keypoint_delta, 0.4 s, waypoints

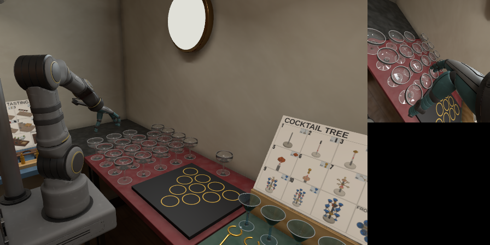R -331 365 1034, 0 100 0, 59 0 81, 81, tips 13 -18 100, 18 95 101, 3 96 102. Base. Camera 1447, 0 31 95, 100 -2 0

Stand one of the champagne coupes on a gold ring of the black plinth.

R497591557527500488472499517t500501499i500500499m500499500 B501500500
